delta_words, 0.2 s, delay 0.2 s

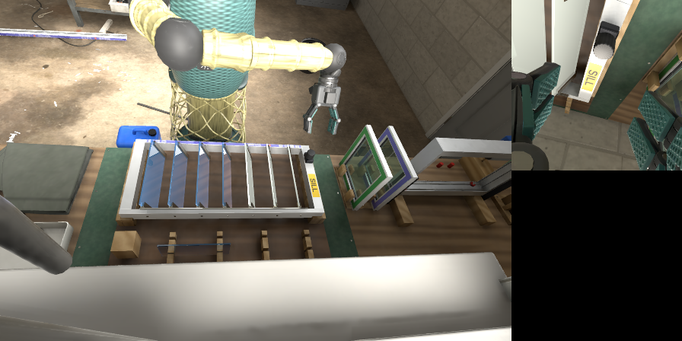R 326 646 645, 5 83 -55, 100 0 8, 80. Base. Camera 1648, 12 82 56, 99 -15 0

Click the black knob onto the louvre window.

R left 2 up 39 away 26 tipaway 0
